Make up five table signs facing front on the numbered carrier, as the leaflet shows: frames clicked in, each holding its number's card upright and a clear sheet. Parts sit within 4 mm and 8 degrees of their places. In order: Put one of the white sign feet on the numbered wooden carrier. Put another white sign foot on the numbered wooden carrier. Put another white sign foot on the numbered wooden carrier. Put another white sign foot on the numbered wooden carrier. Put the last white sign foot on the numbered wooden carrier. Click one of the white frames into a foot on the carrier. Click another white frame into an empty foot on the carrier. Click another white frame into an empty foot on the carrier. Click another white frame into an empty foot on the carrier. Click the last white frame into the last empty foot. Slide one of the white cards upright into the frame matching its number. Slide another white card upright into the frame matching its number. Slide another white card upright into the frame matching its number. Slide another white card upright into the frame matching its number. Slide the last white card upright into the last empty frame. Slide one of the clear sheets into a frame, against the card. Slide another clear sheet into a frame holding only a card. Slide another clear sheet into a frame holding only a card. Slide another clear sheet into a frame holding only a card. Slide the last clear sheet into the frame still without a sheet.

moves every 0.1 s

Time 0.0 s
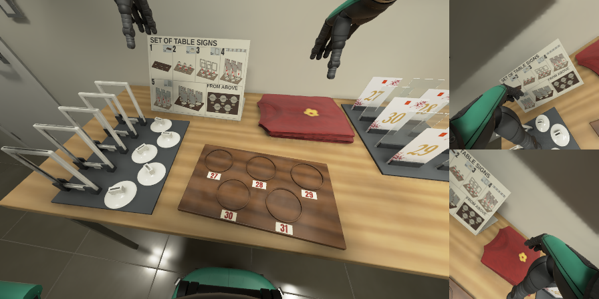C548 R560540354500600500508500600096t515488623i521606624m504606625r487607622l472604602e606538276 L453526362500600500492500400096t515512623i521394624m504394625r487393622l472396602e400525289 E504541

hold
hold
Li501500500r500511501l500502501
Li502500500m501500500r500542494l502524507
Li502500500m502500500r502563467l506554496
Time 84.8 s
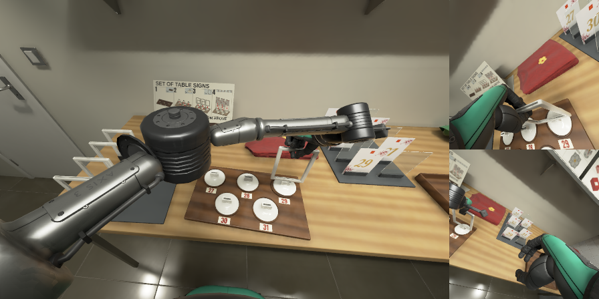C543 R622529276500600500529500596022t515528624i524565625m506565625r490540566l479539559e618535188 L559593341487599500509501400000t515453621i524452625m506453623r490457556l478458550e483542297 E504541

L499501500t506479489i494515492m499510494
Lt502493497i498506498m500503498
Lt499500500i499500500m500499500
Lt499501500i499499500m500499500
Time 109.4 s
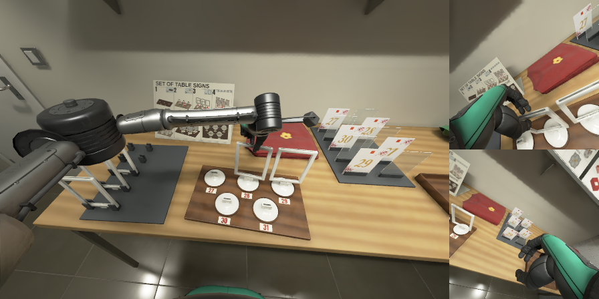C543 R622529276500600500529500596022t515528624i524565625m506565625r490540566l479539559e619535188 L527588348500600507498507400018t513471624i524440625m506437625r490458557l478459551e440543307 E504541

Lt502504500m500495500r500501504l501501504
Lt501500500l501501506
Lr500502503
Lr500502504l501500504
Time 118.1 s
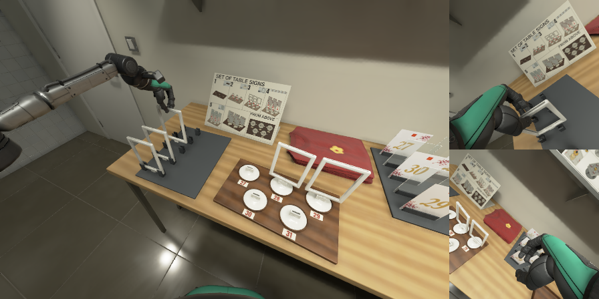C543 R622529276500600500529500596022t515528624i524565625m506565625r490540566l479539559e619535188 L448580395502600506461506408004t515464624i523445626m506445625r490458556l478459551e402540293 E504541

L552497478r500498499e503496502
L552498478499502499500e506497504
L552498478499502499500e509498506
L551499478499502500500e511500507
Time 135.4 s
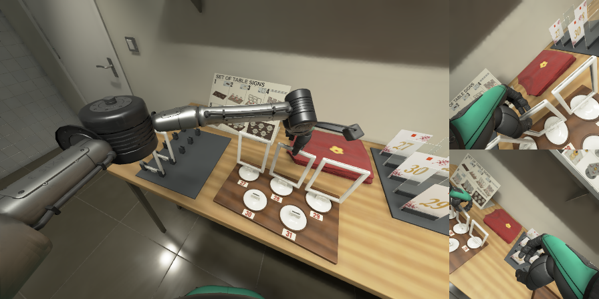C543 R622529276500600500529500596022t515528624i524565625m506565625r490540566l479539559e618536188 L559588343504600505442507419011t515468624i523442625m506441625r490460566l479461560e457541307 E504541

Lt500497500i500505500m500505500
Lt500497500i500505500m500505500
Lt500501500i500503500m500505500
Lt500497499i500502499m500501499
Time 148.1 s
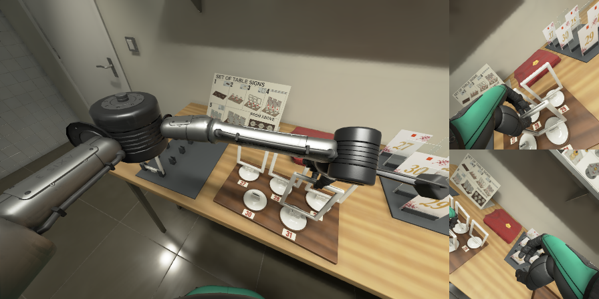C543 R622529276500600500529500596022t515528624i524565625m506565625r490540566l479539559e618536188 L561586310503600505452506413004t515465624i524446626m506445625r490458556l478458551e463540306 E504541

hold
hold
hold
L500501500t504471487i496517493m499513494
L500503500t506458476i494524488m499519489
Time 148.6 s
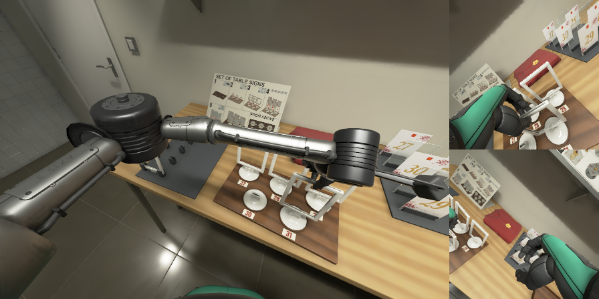C543 R622529276500600500529500596022t515528624i524565625m506565625r490540566l479539559e618536188 L561586310503600505452506413003t515464624i525447626m505446625r490458556l478458551e463540306 E504541

L500504500t507456473i493525486m499521487r499499500
L500505500t507455472m499521487
L500505500i493525486
L499505500
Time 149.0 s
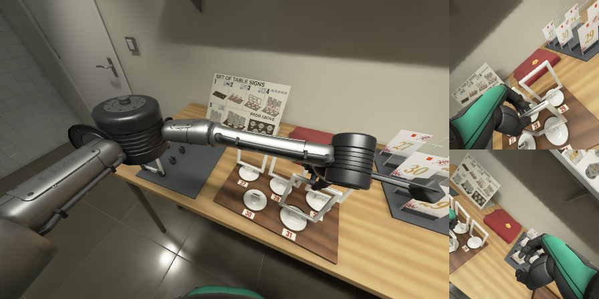C543 R622529276500600500529500596022t515528624i524565625m506565625r490540566l479539559e619536188 L561588310503600506452506413002t515464624i524447626m506446625r490457556l478458551e463541306 E504541

L499506499
L500508499
L501510499
L500512500
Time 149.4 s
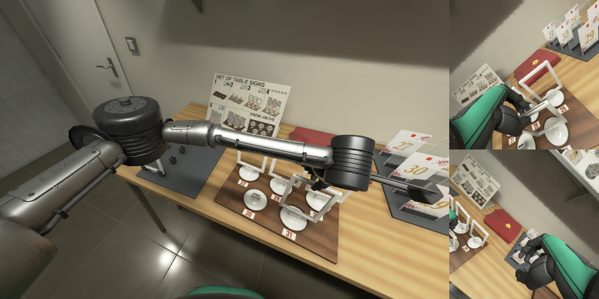C543 R622529276500600500529500596022t515528624i524565625m506565625r490540566l479539559e619536188 L561589311504600506452507413002t515463624i524447626m506446625r490457556l478458551e463541306 E504541

L500513500t507456473i493524487m498522486e500502500
L499514500e500502500
L500515500
L501500502500500500500
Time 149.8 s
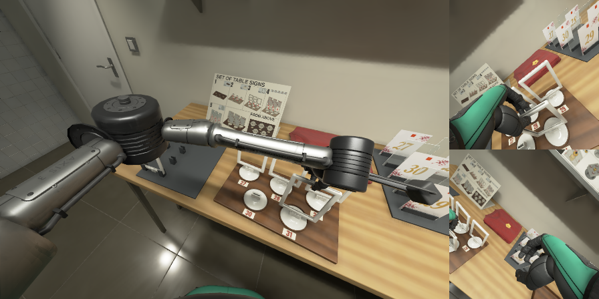C543 R622529276500600500529500596022t515528624i524565625m506565625r490540566l479539559e619536188 L561589311504600506452508413002t515463624i524447626m506446625r490457556l478458551e463541306 E504541

L500500501499500501500
hold
L500502499
L500502499
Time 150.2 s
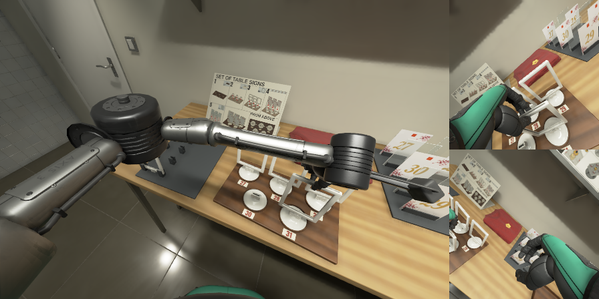C543 R622529276500600500529500596022t515528624i524565625m506565625r490540566l479539559e619535188 L561588310503600506452507413002t515464624i524447626m506446625r490457556l478458551e463540306 E504541

hold
Lt506461479i494521490m498519489
L500501499t502482494i497509497m499509496
Lt500501500i500499500m499500500
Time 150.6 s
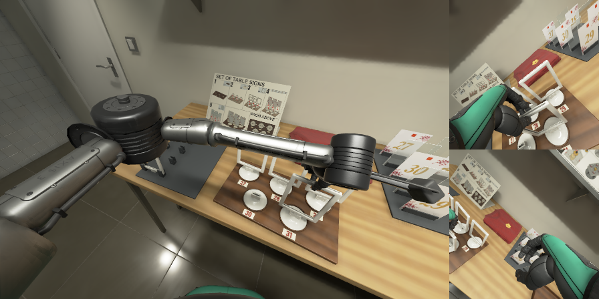C543 R622529276500600500529500596022t515528624i524565625m506565625r490540566l479539559e619536188 L561588310503600506452507413004t514465624i524446626m506445625r490457556l478458551e463540306 E504541

Lm499499500
R500500500 L500501500t500501499i500498499m500498499
Lt500501500i500498500m500498500
Lt500503500i500495500m500496500
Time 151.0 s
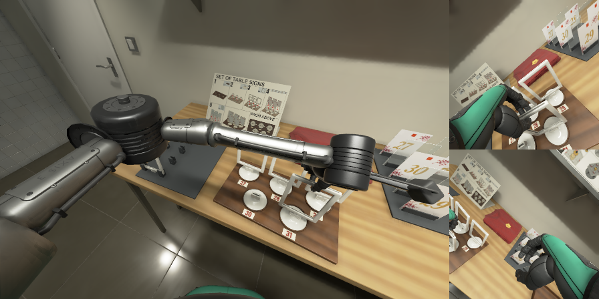C543 R622529276500600500529500596022t515528624i524565625m506565625r490540566l479539559e619535188 L561588310503600506452506413009t514467624i524444626m506443625r490457556l478458551e463541306 E504541

Lt501509500i500489500m500490500r500502504l500500503
Lt501507500i500490500r500501503l501502505
Lr500501507l500501503
Lm501498500r500501505l501502504
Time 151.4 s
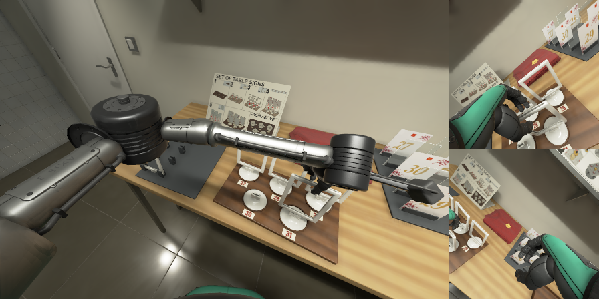C543 R622529276500600500529500596022t515528624i524565625m506565625r490540566l479539559e619535188 L561588310503600506452506413026t515474624i524433626m506433625r490459562l478460555e463541306 E504541

L499494500r500501505
L498482501r500500502l501501503
L491475504t500499500r500500502
L474480511500501501500l500500501
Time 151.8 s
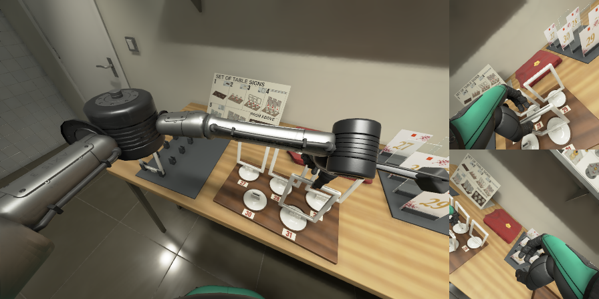C543 R622529276500600500529500596022t515528624i524565625m506565625r490540566l479539559e618536188 L558582311503600506452507413026t515474624i524433626m507433625r490460566l479461559e461538306 E504541

L458490518l500500501
L450498522e448498504
L449502522499501500500e447499500
L450503521500502500500e446501496
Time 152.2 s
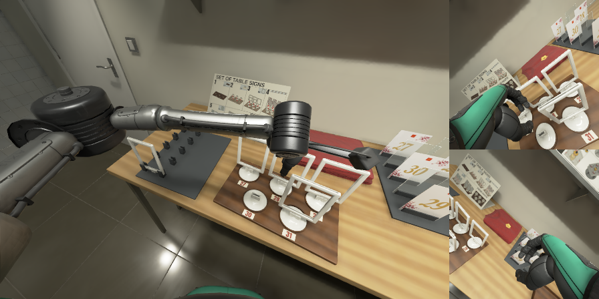C543 R622530276500600500528500596022t515528624i524565625m506565625r490540566l479539559e619536187 L539581320503600505450506413026t515474624i524433626m507433625r490460566l478461560e443538308 E504541

L451505521500503500500e446504492
L451505521e449503489
L451505521
L450506521
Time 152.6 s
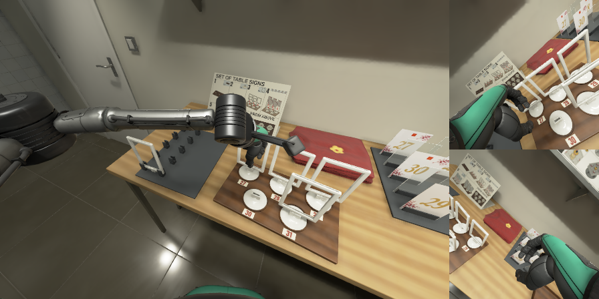C543 R622529275500600500529500596022t515528624i524565625m506565625r490540566l479539559e618535188 L522582327503600506448507415026t515474624i524433626m507433625r490460566l478461560e421539303 E504541

L451505522
L451506521
L453506520e463498476
L459505517
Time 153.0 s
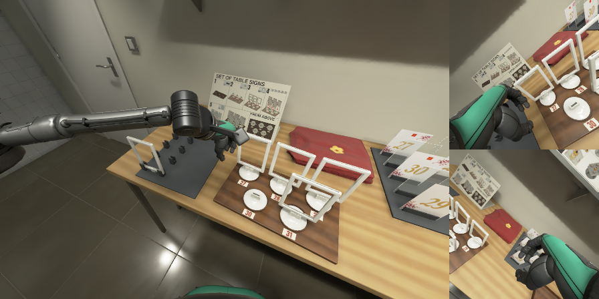C543 R622529276500600500529500596022t515528624i524565625m506565625r490540566l479539559e619536188 L500585337503600506448507415026t515474624i524433626m507433625r490460566l478461560e403540294 E504541

L469503513
L484502507
hold
hold
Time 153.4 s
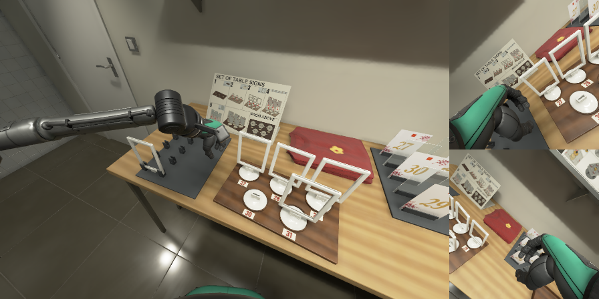C543 R622529276500600500529500596022t515528624i524565625m506565625r490540566l479539559e619536188 L494586340504600506448507415026t515474624i524433626m507433625r490460566l478461560e398540290 E504541

hold
hold
B500496502
B500489505
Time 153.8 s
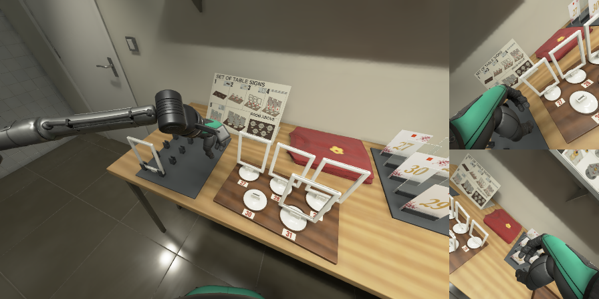C543 R622529276500600500529500596022t515528624i524565625m506565625r490540566l479539559e619536187 L494586340504600506448507415026t515474624i524433626m507433625r490460566l478461560e398540290 E504541

B501479509
B501470513
B502462517
B502455520
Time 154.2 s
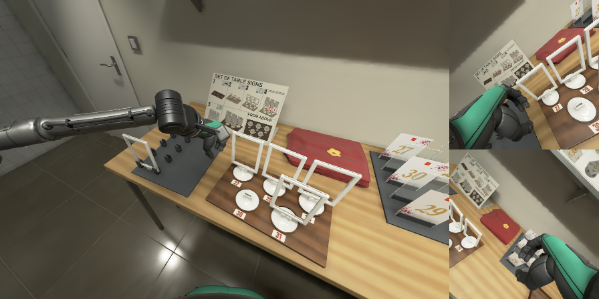C543 R622529276500600500529500596022t515528624i524565625m506565625r490540566l479539559e619536188 L494586340504600506448507415026t515474624i524433626m507433625r490460566l478461560e398540290 E504541

B503450522
B502447523
B503447523
B502447523
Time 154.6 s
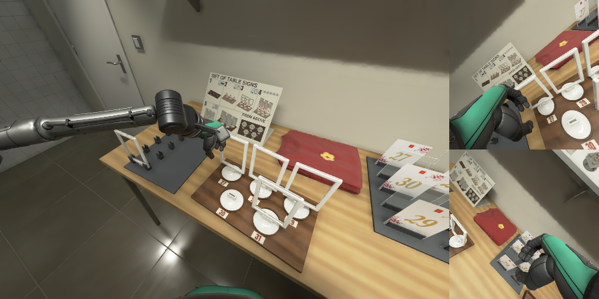C543 R622529276500600500529500596022t515528624i524565625m506565625r490540566l479539559e615536187 L494586340503600506448507415026t515474624i524433626m507433625r490460566l478461560e395540291 E504541

B502450522
B502454520
B502461517
B501469514
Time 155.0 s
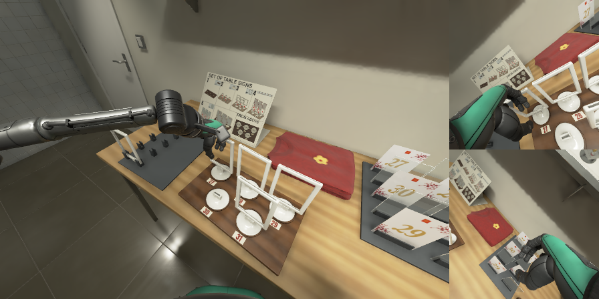C543 R622530276499600500529500596022t515528624i524565625m506565625r490540566l479539559e616535187 L494586340503600506448507415026t515474624i524433626m507433625r490460566l478461560e395540291 E504541

B501479510
B501488505
hold
hold
